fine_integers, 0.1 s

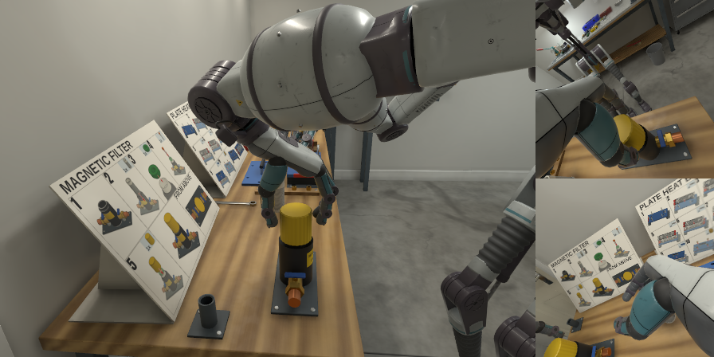R 626 -208 201, 47 73 -51, 77 -62 -18, 20, tips 21 30 153, 23 85 155, 9 54 93. L 705 40 152, -1 -2 -100, 99 -15 -1, 69, tips 21 -14 153, 30 -103 155, 6 -103 155. Base. Camera 900 554 457, -25 -89 -39, -96 28 -3
62586,-20795,20135,-21439,-8964,-10970,1960,2140,2975,15313,2291,8544,15466,878,5405,9310,70548,3977,15159,23711,20422,-369,6876,2092,-1357,15329,3006,-10284,15469,600,-10263,15495,0,0,0

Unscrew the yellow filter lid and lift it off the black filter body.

62562,-20705,20113,-21436,-8971,-10972,1959,2183,3058,15295,2215,8509,15455,795,5404,9287,70657,4093,15051,24798,19310,-89,6874,2093,-1369,15330,3002,-10299,15465,601,-10273,15495,-9,-4,-1
